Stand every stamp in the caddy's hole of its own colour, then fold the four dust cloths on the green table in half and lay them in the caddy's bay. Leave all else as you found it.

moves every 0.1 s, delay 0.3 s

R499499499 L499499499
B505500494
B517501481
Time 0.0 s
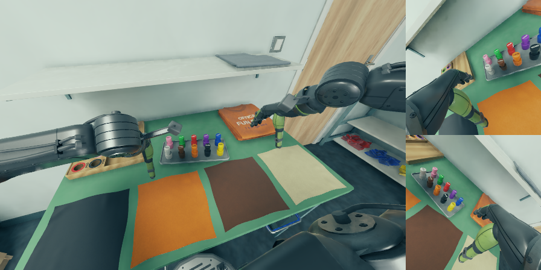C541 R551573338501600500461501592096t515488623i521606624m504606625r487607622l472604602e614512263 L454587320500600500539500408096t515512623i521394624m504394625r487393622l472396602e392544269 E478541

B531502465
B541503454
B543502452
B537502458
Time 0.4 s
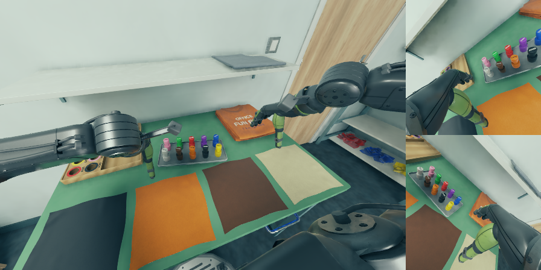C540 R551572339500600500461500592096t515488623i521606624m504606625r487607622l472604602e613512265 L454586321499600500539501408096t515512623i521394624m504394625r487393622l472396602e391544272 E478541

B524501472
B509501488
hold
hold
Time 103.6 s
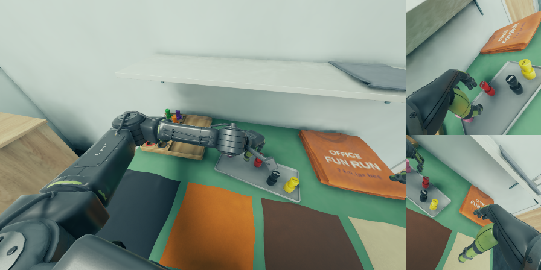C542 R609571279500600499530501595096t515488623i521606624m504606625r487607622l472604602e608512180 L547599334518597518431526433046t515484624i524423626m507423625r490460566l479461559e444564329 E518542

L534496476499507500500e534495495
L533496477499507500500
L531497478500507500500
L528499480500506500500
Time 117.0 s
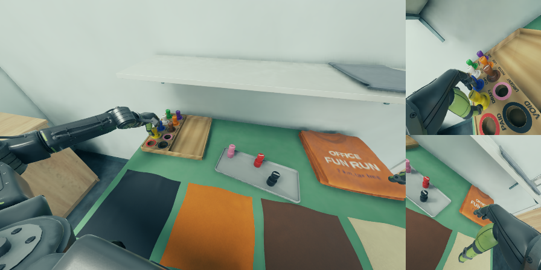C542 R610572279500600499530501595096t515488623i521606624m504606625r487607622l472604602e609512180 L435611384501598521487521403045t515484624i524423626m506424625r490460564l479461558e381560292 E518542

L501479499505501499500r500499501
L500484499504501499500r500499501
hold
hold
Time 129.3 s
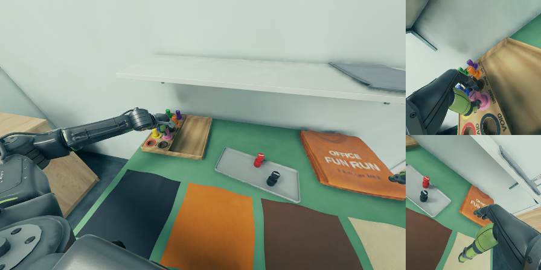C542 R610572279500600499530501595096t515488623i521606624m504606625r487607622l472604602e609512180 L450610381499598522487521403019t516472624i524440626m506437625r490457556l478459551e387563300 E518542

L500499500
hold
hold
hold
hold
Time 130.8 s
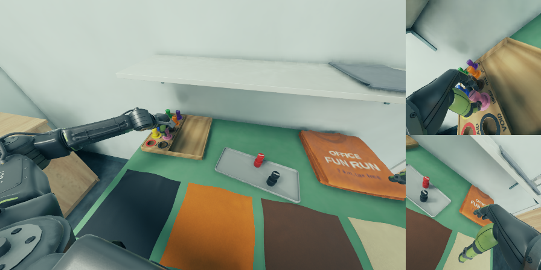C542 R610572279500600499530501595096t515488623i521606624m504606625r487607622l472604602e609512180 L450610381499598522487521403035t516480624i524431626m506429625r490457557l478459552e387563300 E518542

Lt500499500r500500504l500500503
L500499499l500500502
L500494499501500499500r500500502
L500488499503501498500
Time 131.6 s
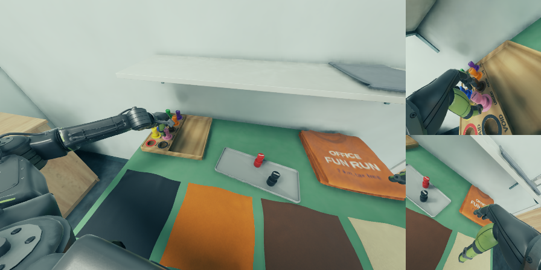C542 R610572279500600499530501595096t515488623i521606624m504606625r487607622l472604602e609512180 L450606381502597525487525404045t515483624i523423626m506423625r490459565l479461559e385562298 E518542

L501499500
hold
L503499498
L517497493500503500500
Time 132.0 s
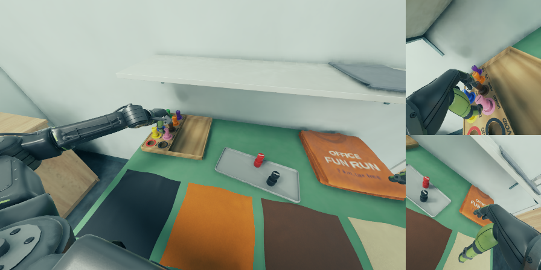C542 R610572279500600499530501595096t515488623i521606624m504606625r487607622l472604602e609512180 L450603381504596527487527405045t515483624i523423626m506423625r490460566l479461559e384562297 E518542

L532496488500506500500
L540495485501508500500
L541495484501508500500
L541495484500508500500
L540495485499508500500e518502518
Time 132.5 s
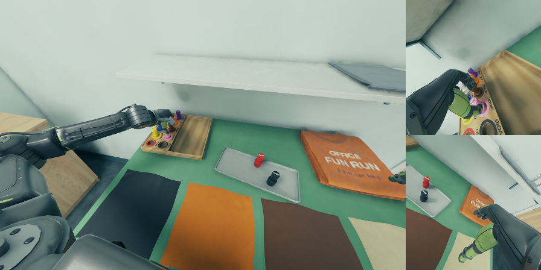C542 R610571279500600499530501595096t515488623i521606624m504606625r487607622l472604602e609512180 L458602378505596527483527405045t515483624i523423626m506423625r490460566l479461559e387563300 E518542

L540495484500508500500e520501518
L540495484500508500500e522503518
L540495484500508500500e524504518
L540496484500508500500e526503518
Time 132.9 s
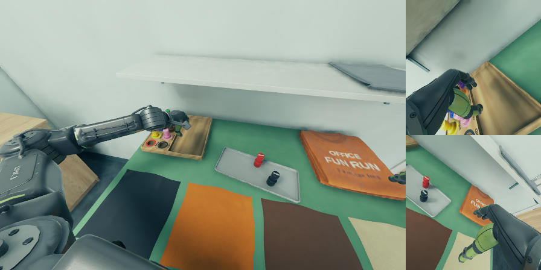C542 R610571279500600499530501595096t515488623i521606624m504606625r487607622l472604602e609512180 L478600371509596526470528409045t515483624i523423626m506423625r490460566l479461559e395565309 E518542

L540496485500508500500
L540497485500508500500
L540498484499508500500
L539498484499508500500
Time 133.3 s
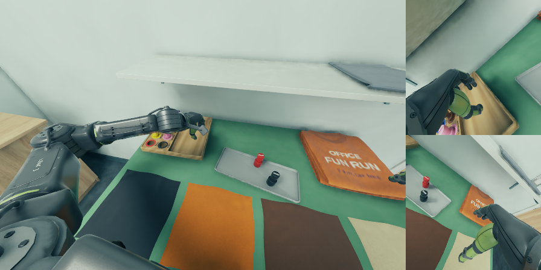C542 R610572279500600499530501595096t515488623i521606624m504606625r487607622l472604602e609512180 L496598364512596525459528413045t515483624i523423626m506423625r490460566l479461559e406566317 E518542

L540499485500508500500
L540499485500508500500e533500512
L540499484500508500500e533497511
L539499484499508500500
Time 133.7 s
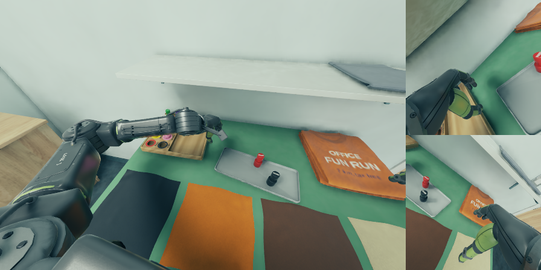C542 R610572279500600499530501595096t515488623i521606624m504606625r487607622l472604602e609512180 L513598357514596523449527418045t515483624i523423626m506423625r490460566l479461559e420569323 E518542

L539499484499508500500
L539499484500508500500
L539499484500508500500
L538499485500508500500
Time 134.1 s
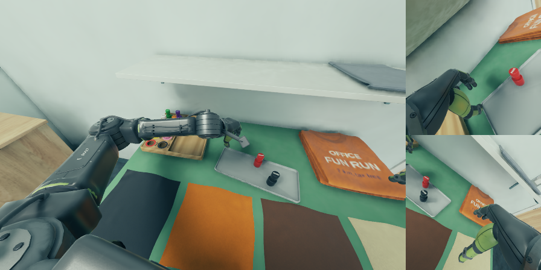C542 R609572279500600499530501595096t515488623i521606624m504606625r487607622l472604602e609512180 L529598352516597520440526424045t515483624i523423626m506423625r490460566l479461559e430568326 E518542

L534500487500507500500e530497501
L529501488499506500500
L521506491500504500500
L512512494500503500500
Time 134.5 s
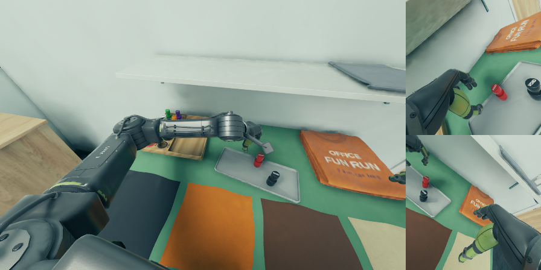C542 R609572279500600499530501595096t515488623i521606624m504606625r487607622l472604602e608512180 L549598344517597517430525433045t515483624i523423626m506423625r490460566l479461559e449568328 E518542

L505517497
L501518499
L499517500500500499500
L499514500
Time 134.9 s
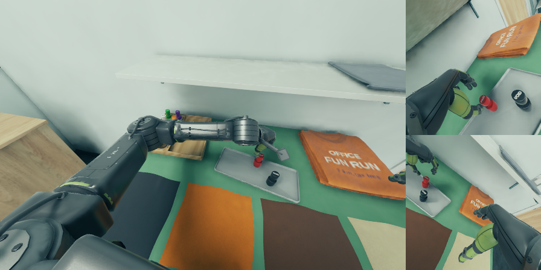C542 R609572279500600499530501595096t515488623i521606624m504606625r487607622l472604602e608512180 L557602341518597516426524437045t515483624i523423626m506423625r490460566l479461559e454570328 E518542

L499510500
L499507499
hold
hold
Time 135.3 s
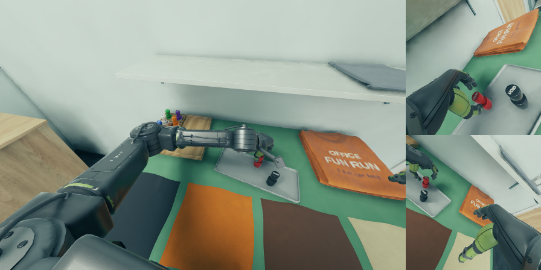C542 R609572279500600499530501595096t515488623i521606624m504606625r487607622l472604602e608512180 L558609341518597516426524437045t515483624i523423626m506423625r490460566l479461559e454575327 E518542

hold
Lt500495500i500506500m500505500
hold
Lt500495500i500506500m500505500
Lt500496500i500506500m500505500
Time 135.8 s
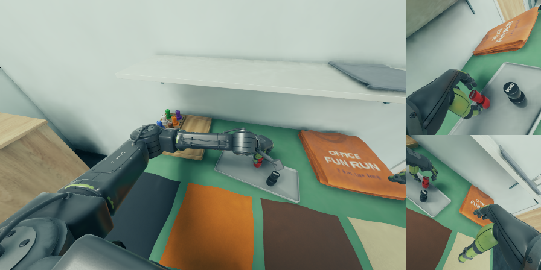C542 R609572279500600499530501595096t515488623i521606624m504606625r487607622l472604602e608512180 L558611341518597516426524437045t515483624i523424626m506423625r490460566l479461559e454575326 E518542

Lt500496500i500506500m500505500
Lt500496500i500506500m500505500
Lt500495500i500506500m500505500
Lt500495500i500506500m500505500
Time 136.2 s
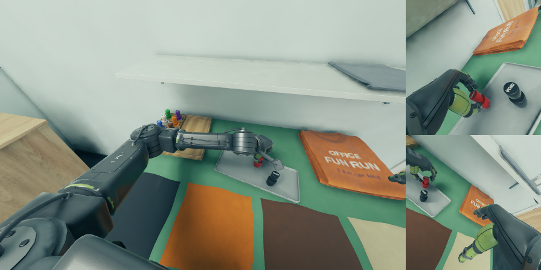C542 R609572279500600499530501595096t515488623i521606624m504606625r487607622l472604602e608512180 L558611341518597516426524437031t515477624i523432626m506430625r490460566l479461559e454575326 E518542

Lt499500500i500502499m500505500
Lt500496499i500503499m500501499
Lt501489497i499505498m500502498r500500498l500500499
Lt502483496i499507498m500504498r500500497l500500497
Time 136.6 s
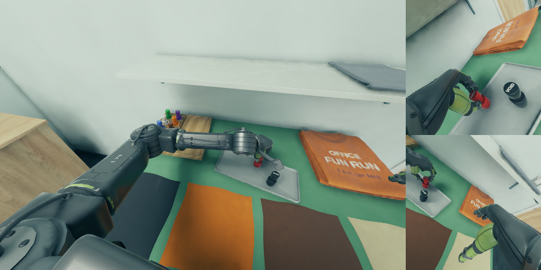C542 R609572279500600499530501595096t515488623i521606624m504606625r487607622l472604602e608512180 L558611341518597516426524437023t515474625i524438626m506436626r490460566l479461559e454575326 E518542

Li499508498m500506498r500500497
Lm500507498r500500497l501500497
Lt501486496i498509497r500500497
Lr500500497l501499498
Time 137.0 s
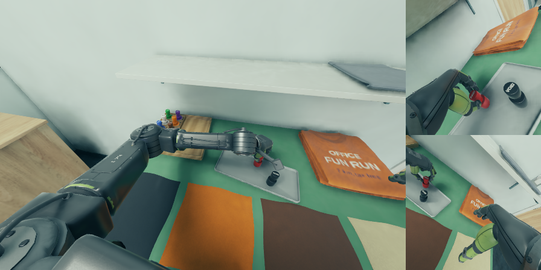C542 R609572279500600499530501595096t515488623i521606624m504606625r487607622l472604602e608512180 L557611341518597516426524437020t515472624i524438626m506436625r490460563l479461557e454575326 E518542

Lr500500497l500500498
hold
Lt502485496i499507498r500499497l500500498
L497499500
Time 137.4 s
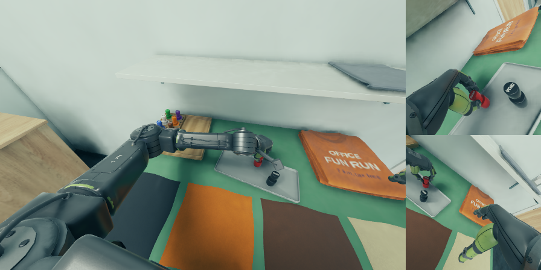C542 R609572279500600499530501595096t515488623i521606624m504606625r487607622l472604602e608512180 L558611341518597516426524437020t515473624i524439625m506436625r490460560l479460555e454575326 E518542

hold
Lr499499499l500499499
L499499499
hold
L499498499r500498499l500499499
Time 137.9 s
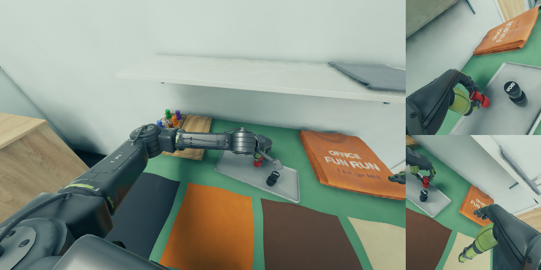C542 R609572279500600499530501595096t515488623i521606624m504606625r487607622l472604602e608512180 L557611341518597516426524437020t515472624i524439626m506436625r490459557l479460552e453575326 E518542

L499494499
L499489500
L497485500
L493484501500499500500e497489503
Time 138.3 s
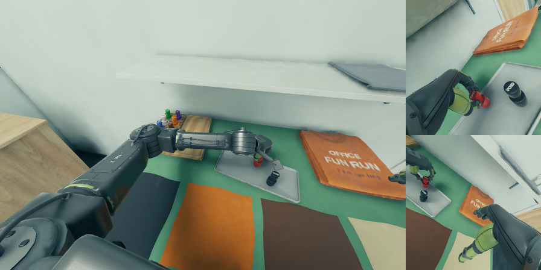C542 R609572279500600499530501595096t515488623i521606624m504606625r487607622l472604602e608512180 L557610341518597516426524437020t515472624i524439626m506436625r490457556l478458551e453575326 E518542

L485486503500497500500e490490503
L476489504500495500500e483494502
L468492506500494500500e476497501
L463495508500493500500e471498500
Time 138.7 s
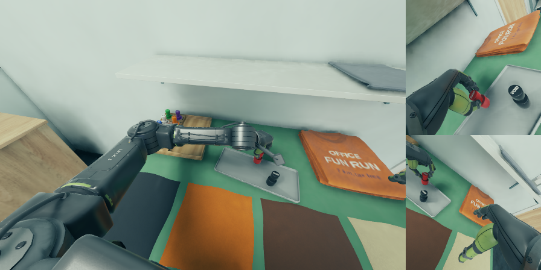C542 R609572279500600499530501595096t515488623i521606624m504606625r487607622l472604602e608512180 L554604342518597516428524435020t515472624i524439626m506436625r490457556l478458551e451571328 E518542

L461497508500493500500e470500498
L461499508500493500500e468499497
L461500508500494500500
L461500509500494500500
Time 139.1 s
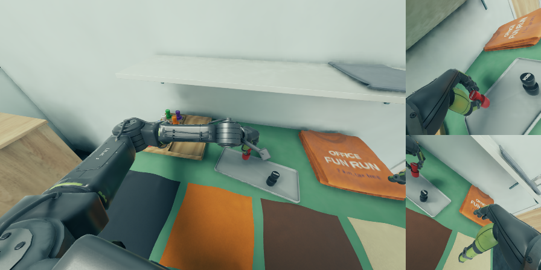C542 R609572279500600499530501595096t515488623i521606624m504606625r487607622l472604602e609512180 L539602345517597518435525428020t515472624i524439626m506436625r490457556l478458551e439571327 E518542

L461499509500494500500
L461499509500494501500
L461500508499493501500
L461500508499493500500e467496487
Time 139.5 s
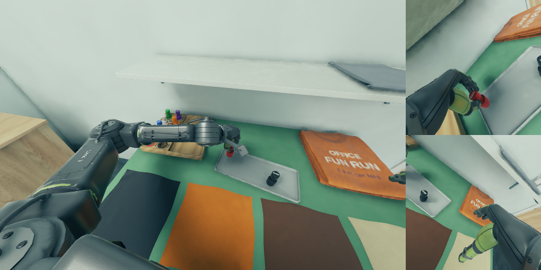C542 R609572279500600499530501595096t515488623i521606624m504606625r487607622l472604602e609512180 L523602349515597520442525423020t515472624i524439626m506436625r490457556l478458551e424570324 E518542

L461500508500494500500e468492486
L461500509500494500500
L461500509500494500500
L462500508500494500500
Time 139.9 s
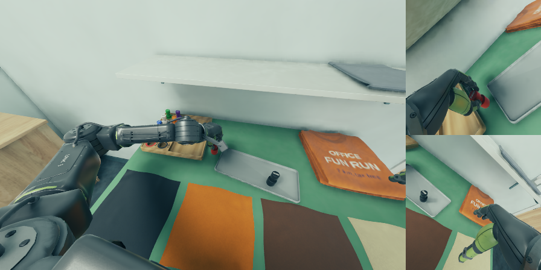C542 R610572279500600499530501595096t515488623i521606624m504606625r487607622l472604602e609512180 L506602352513597521449524417020t515472624i524439626m506436625r490457556l478458551e410569319 E518542

L462500508500494500500
L462500508500494500500
L461500509500493500500t503485496
L461500509500493500500
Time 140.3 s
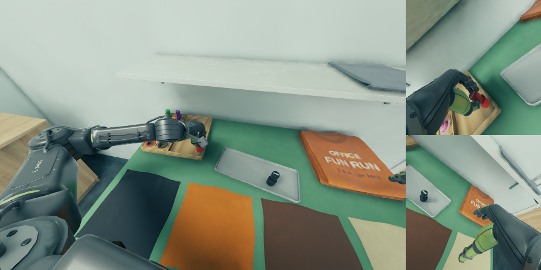C542 R610572279500600499530501595096t515488623i521606624m504606625r487607622l472604602e609512180 L489603356511597522457524413020t515472624i524439626m506436625r490457556l478458551e397566310 E518542

L461500509500494501500
L462500508500494501500
L462500509500494500500
L462500509500494500500
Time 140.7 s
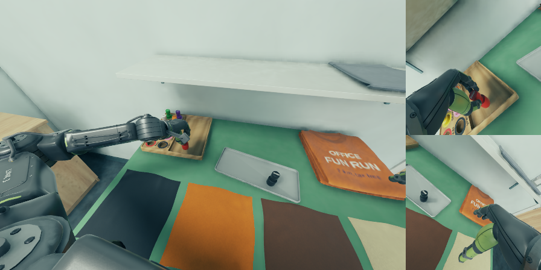C542 R610571279500600499530501595096t515488623i521606624m504606625r487607622l472604602e609512180 L472603359508597523466524409020t516473624i524439626m506437625r490457556l478458551e387563300 E518542

L462500509500493500500
L462500509500493500500
L464500508500494500500
L466500508500495500500
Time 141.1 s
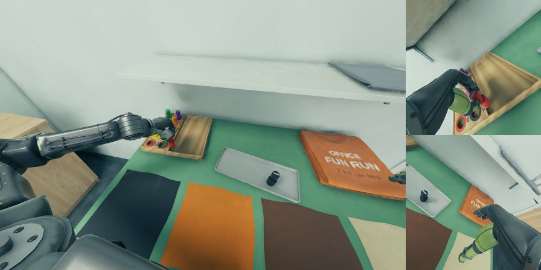C542 R610571279500600499530501595096t515488623i521606624m504606625r487607622l472604602e609512180 L455603363506597524475524406020t516473624i524439626m506437625r490457556l478458551e380559290 E518542

L470500507500495500500
L474499506500495500500
L479499505500496500500
L482500505500497500500
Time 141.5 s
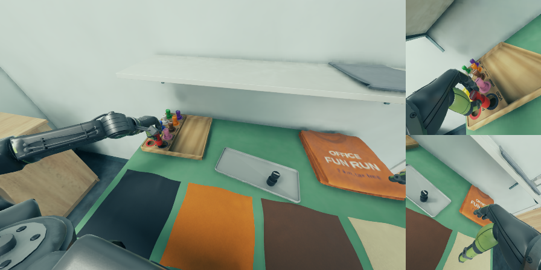C542 R610571279500600499530501595096t515488623i521606624m504606625r487607622l472604602e609512180 L440603366504597524483525405020t516473624i524439626m506437625r490457556l478458551e375556282 E518542

L486500504t501485496
L491499502500499500500
L496499501
hold
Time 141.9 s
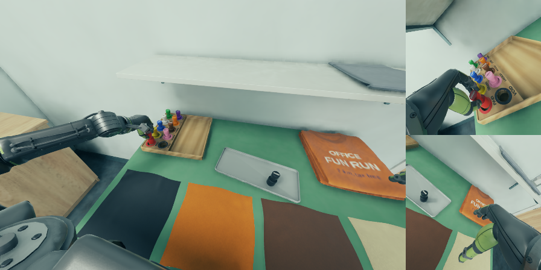C542 R610571279500600499530501595096t515488623i521606624m504606625r487607622l472604602e609512180 L433603368503597524487524404020t516473624i524439626m506437625r490457556l478458551e374554279 E518542

hold
hold
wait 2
L502500500
hold
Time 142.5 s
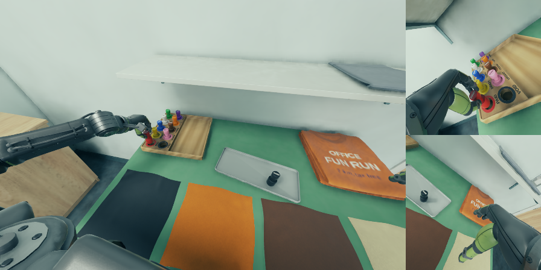C542 R610571279500600499530501595096t515488623i521606624m504606625r487607622l472604602e609512180 L431603368503597524488524404020t516473624i524439626m506437625r490457556l478458551e374554278 E518542

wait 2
L501500501499500500500
L501500501498500501500t500485496
L501500502498500501500
L501501502497500501500
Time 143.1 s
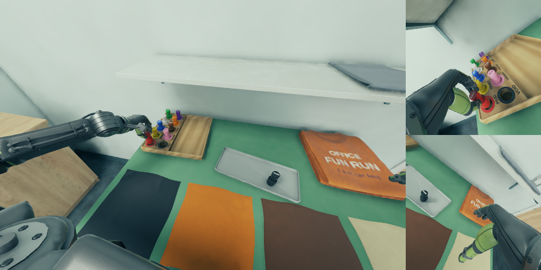C542 R610571279500600499530501595096t515488623i521606624m504606625r487607622l472604602e609512180 L431604368503597524487524404020t516473624i524439626m506437625r490457556l478458551e374554279 E518542

L501501502
L501501501
L500501500
L500502500
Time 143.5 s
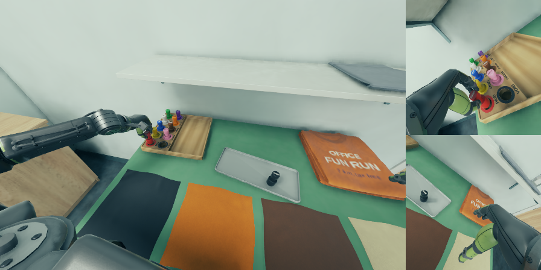C542 R610571279500600499530501595096t515488623i521606624m504606625r487607622l472604602e609512180 L432604369502598520487520403020t515472624i524439626m506437625r490457556l478458551e375555280 E518542

L500503500
L501503500
L501503500
L500504500
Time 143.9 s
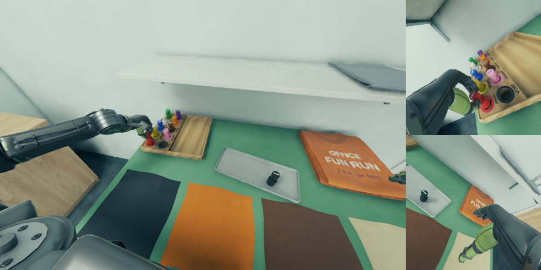C542 R610571279500600499530501595096t515488623i521606624m504606625r487607622l472604602e609512180 L432605369502598520487520403020t515472624i524439626m506437625r490457556l478458551e375555281 E518542

L500505500
L500505500
L501505500
L501505500
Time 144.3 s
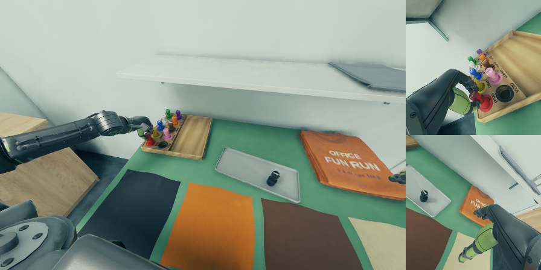C542 R610571279500600499530501595096t515488623i521606624m504606625r487607622l472604602e609512180 L431607369502598520487520403020t515472624i524439626m506437625r490457556l478458551e375555281 E518542

L500504500
L500503500
hold
L501501500
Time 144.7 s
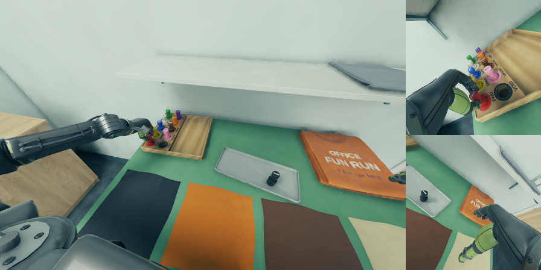C542 R610571279500600499530501595096t515488623i521606624m504606625r487607622l472604602e609512180 L432609369502598520487520403020t515472624i524439626m506437625r490457556l478458551e375556281 E518542

hold
L500502500
hold
L500499500
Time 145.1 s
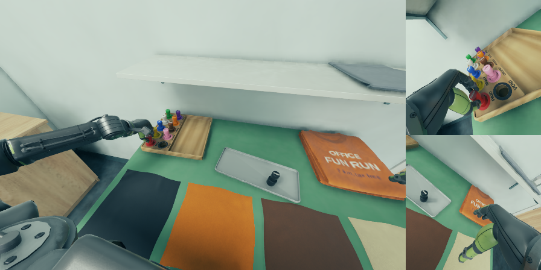C542 R610571279500600499530501595096t515488623i521606624m504606625r487607622l472604602e609512180 L432610369502598520487521403020t515472624i524439626m506437625r490457556l478458551e375556281 E518542

Lt503485496
hold
hold
hold
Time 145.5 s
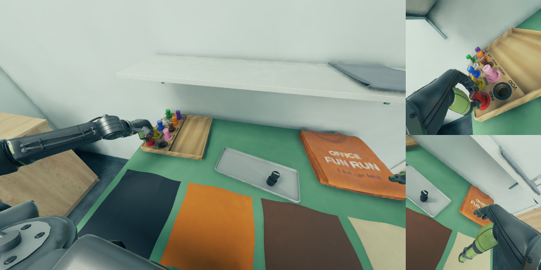C542 R610571279500600499530501595096t515488623i521606624m504606625r487607622l472604602e609512180 L432610369502598520487520403020t515472624i524439626m506436625r490457556l478458551e375556281 E518542

hold
Lt501488497i498506498m500505498
Lt500495499i499502499m500502499
Lt500501500i500499500m500499500
Lt500503500i501497500m500497500
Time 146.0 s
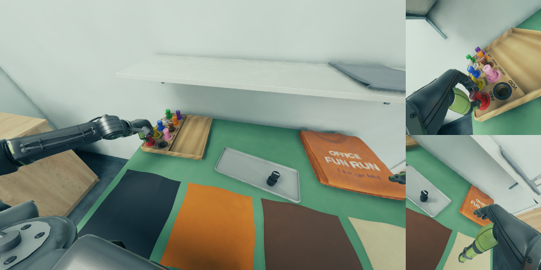C542 R610571279500600499530501595096t515488623i521606624m504606625r487607622l472604602e609512180 L432610369502598520487520403020t516472624i524439626m506437625r490457556l478458551e375556281 E518542

Lt500505500i500495500m500495500
Lt500512500i500484500m500487500r500501502l500501501
Lt500508500i500487500m500490500r500502506l501502505
Lr500501504l500501504
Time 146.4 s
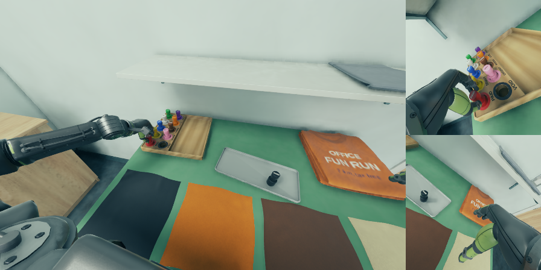C542 R610571279500600499530501595096t515488623i521606624m504606625r487607622l472604602e609512180 L432610369502598520487520403027t516476625i524436626m506433625r490457556l478458551e375556281 E518542

Li500499500r500501503l500501503
Lr500502504l501502503
Lt500499500
L500495500501500500500r500501503l501501502
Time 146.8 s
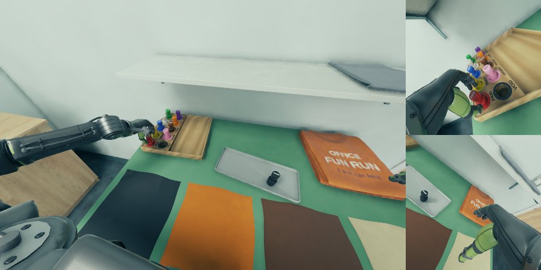C542 R610571279500600499530501595096t515488623i521606624m504606625r487607622l472604602e609512180 L432610369502598520487520403046t515484625i524423626m506423625r490459560l478460555e375556281 E518542

L500489500503500499500r500500502l500500501
L500483499505500499500l500499501
L501481499505500499500r500499501
L500487500503500499500l500499501
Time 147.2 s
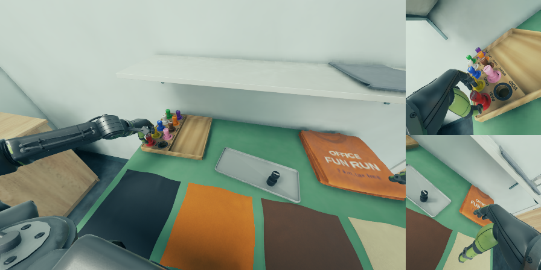C542 R610571279500600499530501595096t515488623i521606624m504606625r487607622l472604602e609512180 L431608369503597522487522403045t516483625i524423626m506423625r490461565l479462558e375555280 E518542

L500495500
hold
hold
hold
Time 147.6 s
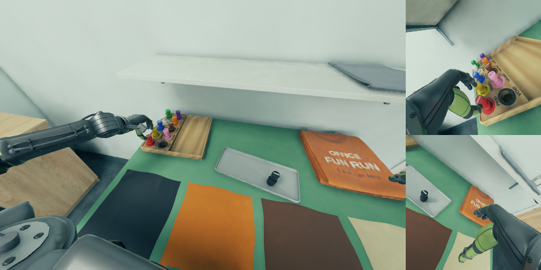C542 R610571279500600499530501595096t515488623i521606624m504606625r487607622l472604602e609512180 L432603369504596527487527405045t516483625i524423626m506423625r490460566l479461559e374554278 E518542

L517498494500503500500
L535496487500506500500
L542496484501507500500
L541496485500507500500
L541496485500507500500
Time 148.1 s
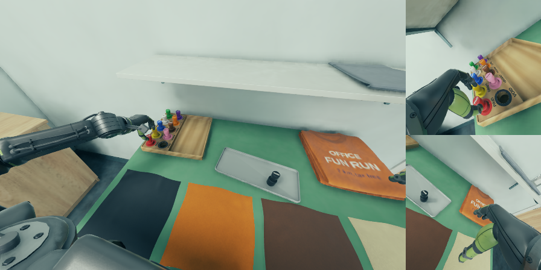C542 R610571279500600499530501595096t515488623i521606624m504606625r487607622l472604602e609512180 L439602366505596527483527405045t516483625i524423626m506423625r490460566l478461559e375555280 E518542

L541496485500507500500
L541496484500507500500
L540496484500507500500
L540496485500507500500e518509525
